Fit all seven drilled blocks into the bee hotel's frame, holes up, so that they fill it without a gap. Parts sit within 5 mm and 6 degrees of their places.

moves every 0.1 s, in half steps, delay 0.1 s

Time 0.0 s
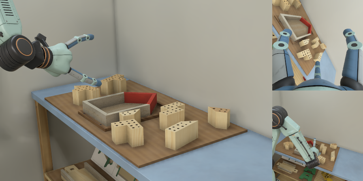C519 R459580554557532575581462455142t500418647i571541647m429541647e387492545

hold
B503498500
B511491500
B521483500
B529475500
B534471500
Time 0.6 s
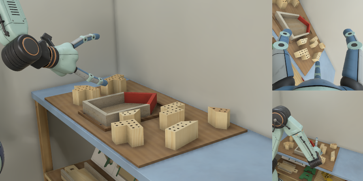C519 R466579552558532575580462455142t500418647i571541647m429541647e392492544

B535471500
B533473500
B527478500
B518485500
B508494500
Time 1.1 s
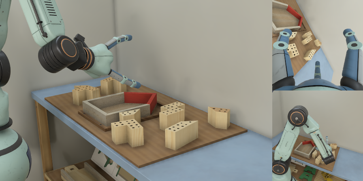C519 R489580546557532575581462455142t500418647i571541647m429541647e415492538

hold
hold
hold
hold
hold
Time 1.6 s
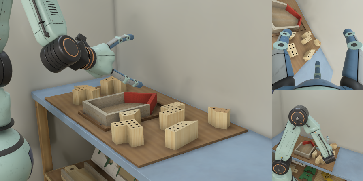C519 R489580546558532575581462455142t500418647i571541647m429541647e417492537

hold
hold
R507506504494492499500t500511500i491495500m509495500
R515514506487480495500t500512500i490494500m510494500
R523522508479470493500t500511500i491495500m509495500
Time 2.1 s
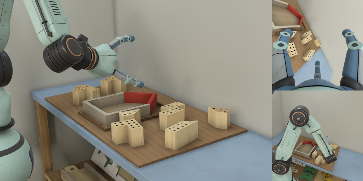C519 R490580547555534577582460459136t500424647i566538647m434538647e418492537

R529526509474464490500t500507499i491495499m509495499
R532530512472460487500t500506500i491495500m509495500
R535532510470458487500t500505500i491495500m509495500
R537534509469458484500t500506500i490494500m510494500
R539536509471458485500t500507500i490494500m510494500
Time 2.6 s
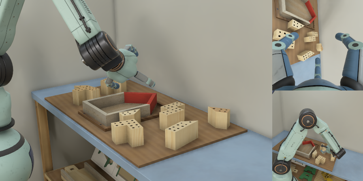C519 R498589550530549582584446502107t500436647i552530647m448530647e428497534

R541536510471458485500t500508500i490494500m510494500
R541536508471458483500t500508500i490494500m510494500
R543536508472458481500t500508500i490494500m510494500
R545534509472458481500t500508500i495497500m505497500
R549530510472456481500t500508500i495498500m505498500
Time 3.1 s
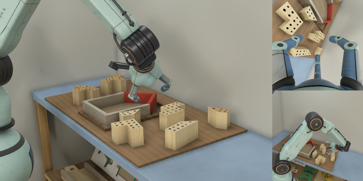C519 R509599552508568573564440548076t500448647i537521647m463521647e441504534

R553526511474458479500t500511500i497498500m503498500
R555522511474458479500t500503500i495497499m505497499
R555518511474458479500t500513497i482489494m518489494
R558516516475458477500t500504499i495497499m505497499
R561516519475458477500t500515497i486492496m514492496
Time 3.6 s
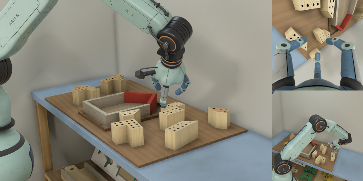C519 R523605554496583555526448581049t500462646i526515644m474515644e452512538

R563516519477458478500t500499502i509506503m491506503
R567516522477458478500t500497501
R568516527475458475500
R568518533475458475500
R567518537475458475500i502501500m498501500
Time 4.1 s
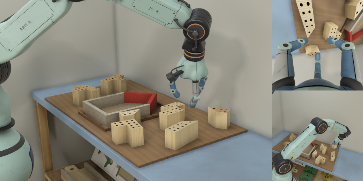C519 R541610560497595532480468593059t500462646i532519647m468519647e461521545

R569518539475458475500
R570516544478458474500
R571518548478460474500
R564516551477468476500
R558516551481476477500
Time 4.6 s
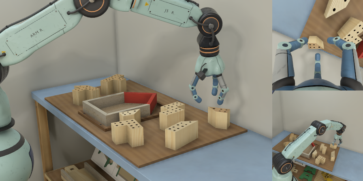C519 R560615571510599512442496581061t500462646i533519647m467519647e469533556

R545512542486482482500
R530510530491488487500
R515506516496496493500
hold
R500500498500500498500
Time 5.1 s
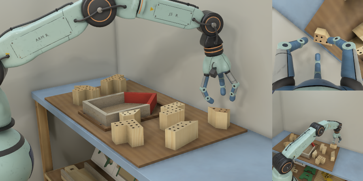C519 R569617579520598504433511573061t500462646i533519647m467519647e472541563

hold
hold
R500514500
R500530500
R500538500
